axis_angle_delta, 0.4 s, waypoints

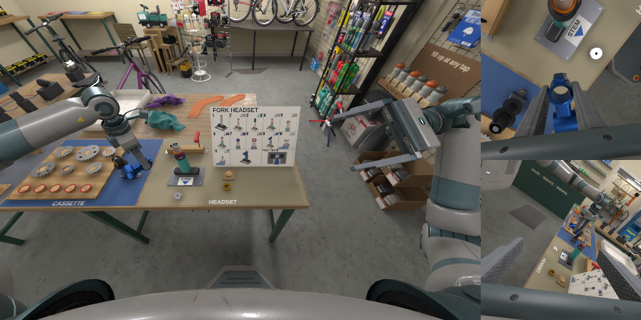R 432 -272 390, -9 96 -27, 89 20 40, 128. L 532 383 179, 0 0 -100, -74 -68 0, 38. Base. Head 0 50. Camera 132 0 675, 64 0 -77, 0 -100 0

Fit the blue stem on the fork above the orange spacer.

right position: 0.0 -0.1 0.0; rotation: 0.20 -0.97 -0.16 0.1
left position: 4.3 -6.6 6.3; rotation: 0.00 0.01 1.00 33.7; gripper: 2.8
base: 0.0 0.0 0.0
